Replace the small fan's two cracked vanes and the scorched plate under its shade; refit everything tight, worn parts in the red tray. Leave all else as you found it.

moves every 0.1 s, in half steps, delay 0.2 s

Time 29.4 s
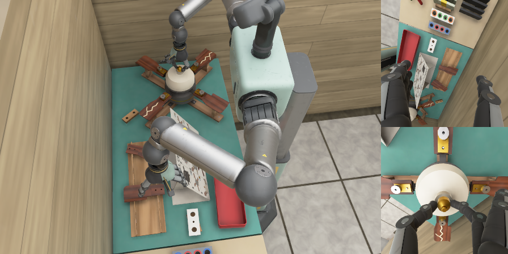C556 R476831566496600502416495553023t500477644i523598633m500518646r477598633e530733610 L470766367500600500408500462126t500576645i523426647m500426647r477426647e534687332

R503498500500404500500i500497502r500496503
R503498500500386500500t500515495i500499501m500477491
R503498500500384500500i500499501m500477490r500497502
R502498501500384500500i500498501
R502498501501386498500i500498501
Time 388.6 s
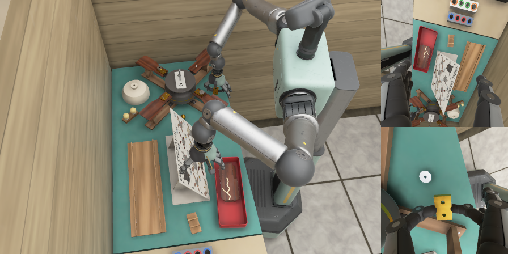C556 R527873562502600499598498482024t500477629i523581644m500518630r477579645e556759614 L504780394500600500404500474126t500576645i523426647m500426647r477426647e564702352

R443420535503522507500e509458509
R426436548503530507500e504466505
R412456557504536508500e491480496
R404472562505538511500e483486493
R414490554503534510500
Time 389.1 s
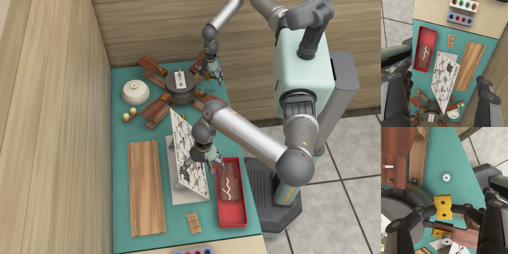C556 R510852572496600502591505460024t500477629i523581644m500518630r477579645e560748617 L504780394500600500404500474126t500576645i523426647m500426647r477426647e564702352

R430500543504530508500 L503498500
R453504531504520505500
R473504517503512502500
R490500507
R499498502
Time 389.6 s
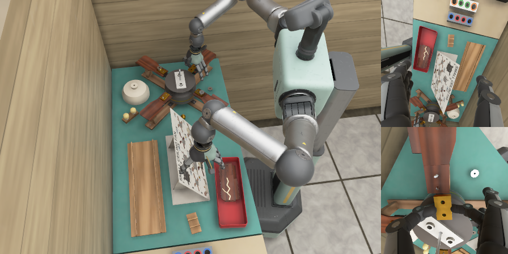C556 R494852583492600506580510440024t500477629i523581644m500518630r477579645e555748615 L504780394500600500404500474126t500576645i523426647m500426647r477426647e564702352

R502498501500500503500
hold
R503498500
hold
hold
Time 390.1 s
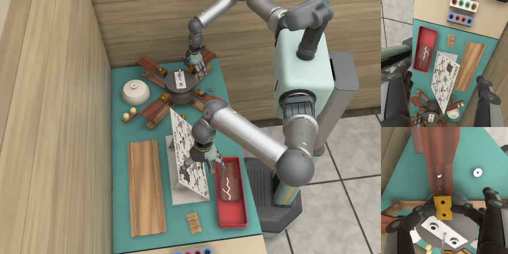C556 R493852583491599506579511439024t500477629i523581644m500518630r477579645e555748615 L504780394500600500404500474126t500576645i523426647m500426647r477426647e564702352

hold
R502498497
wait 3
R511502515500500497500
R521508532498502496500
R525510540496502495500
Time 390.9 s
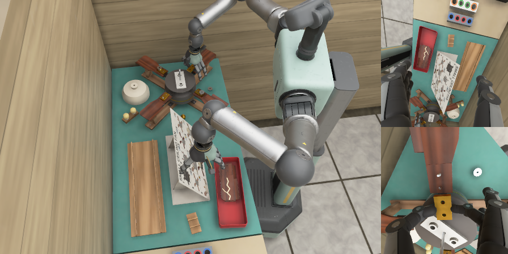C556 R493852583491599506579511439024t500477629i523581644m500518630r477579645e555748615 L504780394500600500404500474126t500576645i523426647m500426647r477426647e564702352

R522510538496502495500
R516506526498502496500
R509504514
Rt500508496i500499500m500488495r500499501
hold
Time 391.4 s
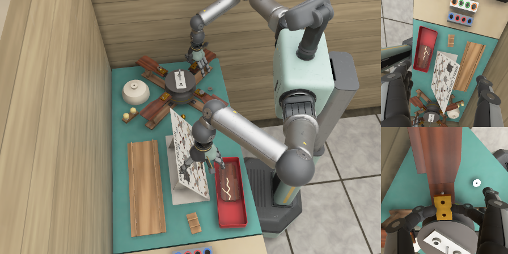C556 R498855592495600504578506438024t500477629i523581644m500518630r477579645e560749617 L504780394500600500404500474126t500576645i523426647m500426647r477426647e564702352

hold
R503498500i500497501
hold
R503502500
R503504500
R503504500
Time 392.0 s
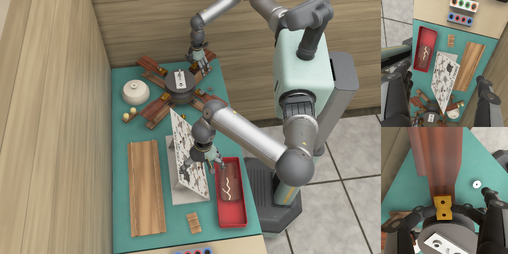C556 R498855592495600504578506438024t500477629i523578645m500518630r477578646e560749618 L504780394500600500404500474126t500576645i523426647m500426647r477426647e564702352

R503502500
R501502498
R503502500
R502504501
R502504501498500499500
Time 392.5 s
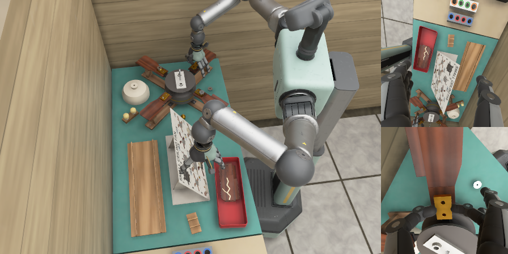C556 R498856592495600504578506438024t500477628i523578645m500519630r477578646e560750617 L504780394500600500404500474126t500576645i523426647m500426647r477426647e564702352

R503502500
hold
R503498500
hold
hold
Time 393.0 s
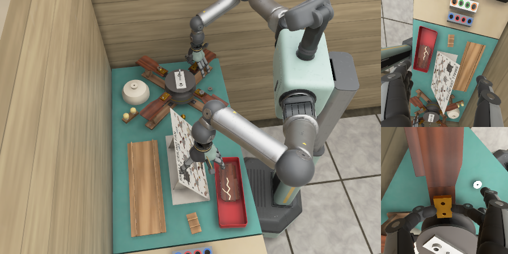C556 R497857592496600504578506438024t500477628i523578645m500519630r477578646e559750617 L504780394500600500404500474126t500576645i523426647m500426647r477426647e564702352

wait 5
R504498498
hold
hold
R503500500
hold
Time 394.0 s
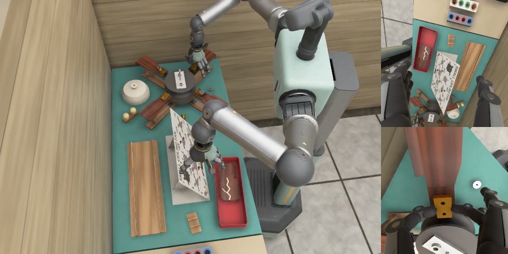C556 R498857592496600504578506438024t500477628i523578645m500519630r477578646e560750617 L504780394500600500404500474126t500576645i523426647m500426647r477426647e564702352

hold
hold
R504498501
R503498502
R503500502
R503500502
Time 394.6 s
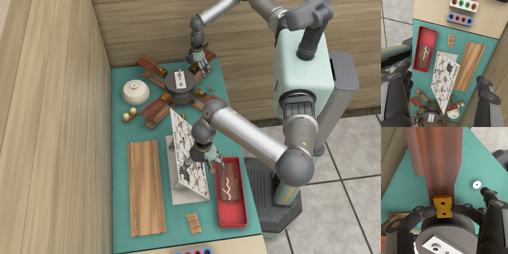C556 R498857592496600504578506438024t500477628i523578645m500519630r477578646e560750617 L504780394500600500404500474126t500576645i523426647m500426647r477426647e564702352

hold
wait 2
R502500501
R500500503
R499500502
R499500502
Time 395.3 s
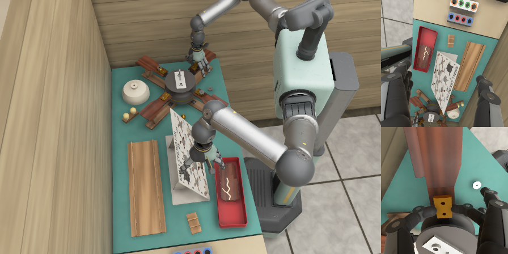C556 R498857593496600504578506438024t500477628i523578645m500519630r477578646e560750617 L504780394500600500404500474126t500576645i523426647m500426647r477426647e564702352

hold
hold
R500500500
R498500499
R500500497
hold
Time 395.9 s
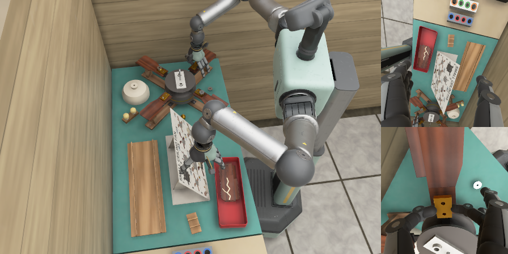C556 R497857593496600504578506438024t500477628i523578645m500519630r477578646e559750617 L504780394500600500404500474126t500576645i523426647m500426647r477426647e564702352

hold
hold
R504496498499500502500
R502500497493500503500
R501504498489500502500
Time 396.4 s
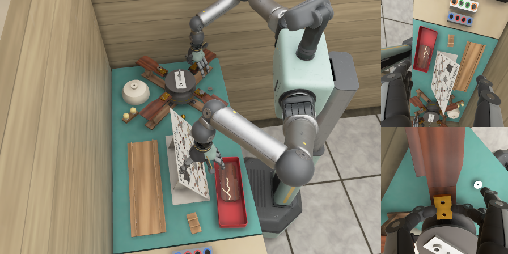C556 R497857592496600504578506438024t500477628i523578645m500519630r477578646e559750617 L504780394500600500404500474126t500576645i523426647m500426647r477426647e564702352

R501506498
R501508498
hold
R501502498
R501502498
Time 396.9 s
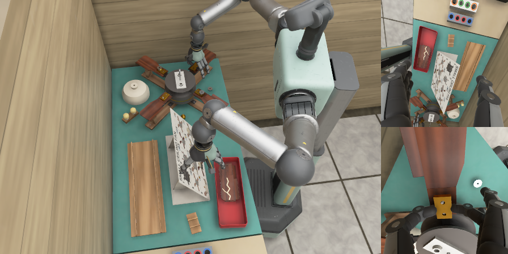C556 R497859592495600499578503438024t500477628i523578645m500518630r477578646e561751618 L504780394500600500404500474126t500576645i523426647m500426647r477426647e564702352

R501504498
R501504498
R501502498
R501502498
R501504498
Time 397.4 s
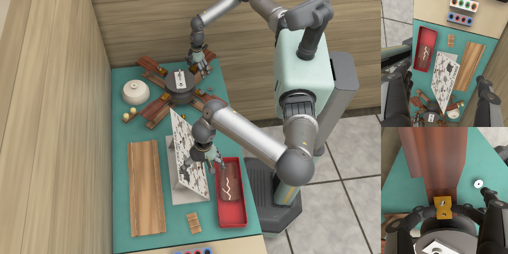C556 R497860592495600498578503438024t500477628i523578645m500519630r477578646e561751618 L504780394500600500404500474126t500576645i523426647m500426647r477426647e564702352

R501498498
hold
R501498498
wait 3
R501496498t500506498m500491496
Rt500502499m500497499
R501496498t500499500m500501500
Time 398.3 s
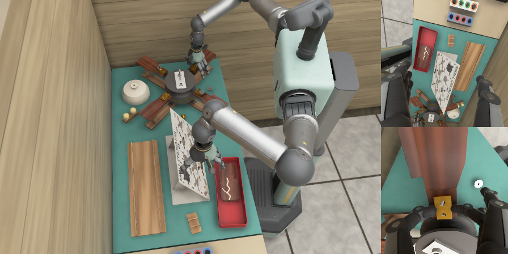C556 R497860592495600498578503438024t500477628i523578645m500518630r477578646e561752618 L504780394500600500404500474126t500576645i523426647m500426647r477426647e564702352

hold
Rt500499500
Rt500499500m500500499
Rt500496500m500503500
R503498500t500494500m500505500
Rt500496500i500502499m500504500r500502499
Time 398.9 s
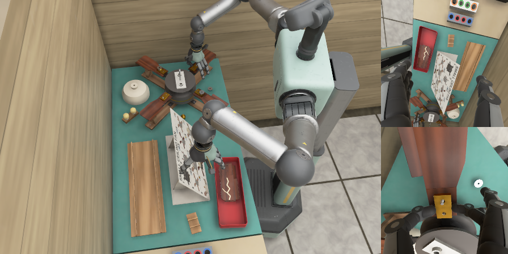C556 R497860592495600499578503438028t500475628i523578645m500520631r477578646e561751618 L504780394500600500404500474126t500576645i523426647m500426647r477426647e564702352

R503498500t500499500i500512494m500503500r500513493
R503496500t500501501i500514492r500514492
R503490500i500514492r500514492
R503484500i500513491r500512491
R501480498t500501500i500510492r500511492
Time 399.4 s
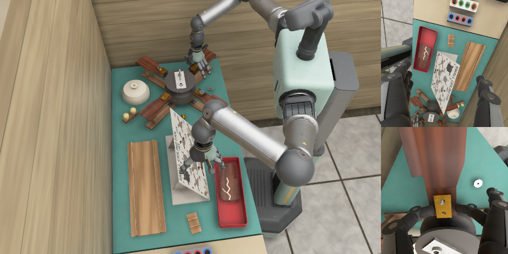C556 R497859592495600499578503438036t500472629i523591638m500525631r477591638e561751618 L504780394500600500404500474126t500576645i523426647m500426647r477426647e564702352

R501480498i500508494
R503488500r500505496
hold
R502498501
hold
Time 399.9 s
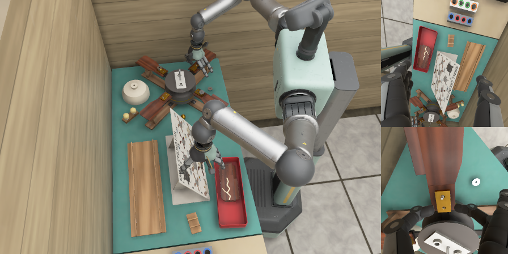C556 R497856592495600499578503438035t500472629i523602629m500525631r477602629e562750618 L504780394500600500404500474126t500576645i523426647m500426647r477426647e564702352

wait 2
Rt500499502m500502502
Rt500490510m500512510
Rt500473517m500530516
Rt500459514m500537513
Rt500463507m500531506
